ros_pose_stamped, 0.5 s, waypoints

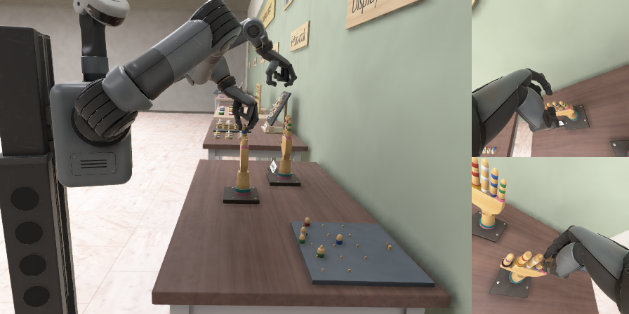R 494 99 995, 0 1 -100, 86 -52 -1, 8, tips 17 34 124, 24 57 125, 6 59 125, -14 42 57. L 658 196 1123, 0 0 -100, -100 -3 0, 14, tips 17 -25 107, 26 -68 110, 6 -44 75, -13 -40 67. Base. Camera 130 -974 1156, 29 93 -23, 96 -29 3
right_pose: {position: {x: 0.4943, y: 0.0990, z: 0.9946}, orientation: {x: -0.871, y: -0.492, z: -0.001, w: 0.004}}
right_gripper: {position: 0.0076}
right_thumb: {thumb_x: 0.0169, thumb_y: 0.0336, thumb_z: 0.1236}
right_index: {index_x: 0.0244, index_y: 0.0567, index_z: 0.1250}
right_middle: {middle_x: 0.0056, middle_y: 0.0587, middle_z: 0.1246}
right_ring: {ring_x: -0.0135, ring_y: 0.0424, ring_z: 0.0568}
left_pose: {position: {x: 0.6579, y: 0.1958, z: 1.1230}, orientation: {x: -0.718, y: 0.696, z: 0.000, w: 0.000}}
left_gripper: {position: 0.0142}
left_thumb: {thumb_x: 0.0171, thumb_y: -0.0250, thumb_z: 0.1073}
left_index: {index_x: 0.0259, index_y: -0.0678, index_z: 0.1095}
left_middle: {middle_x: 0.0056, middle_y: -0.0437, middle_z: 0.0747}
left_ring: {ring_x: -0.0131, ring_y: -0.0404, ring_z: 0.0666}
base: {forward: 0.0000, left: 0.0000, turn_left: 0.000}

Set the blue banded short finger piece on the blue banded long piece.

right_pose: {position: {x: 0.4972, y: 0.0986, z: 0.9867}, orientation: {x: -0.871, y: -0.492, z: -0.001, w: 0.004}}
right_gripper: {position: 0.0000}
right_thumb: {thumb_x: 0.0187, thumb_y: 0.0460, thumb_z: 0.1196}
right_index: {index_x: 0.0233, index_y: 0.0496, index_z: 0.1220}
right_middle: {middle_x: 0.0056, middle_y: 0.0533, middle_z: 0.1221}
right_ring: {ring_x: -0.0134, ring_y: 0.0424, ring_z: 0.0568}
left_pose: {position: {x: 0.6580, y: 0.1958, z: 1.1230}, orientation: {x: -0.718, y: 0.696, z: 0.000, w: 0.000}}
left_gripper: {position: 0.0141}
left_thumb: {thumb_x: 0.0172, thumb_y: -0.0250, thumb_z: 0.1073}
left_index: {index_x: 0.0256, index_y: -0.0673, index_z: 0.1095}
left_middle: {middle_x: 0.0056, middle_y: -0.0436, middle_z: 0.0746}
left_ring: {ring_x: -0.0133, ring_y: -0.0407, ring_z: 0.0662}
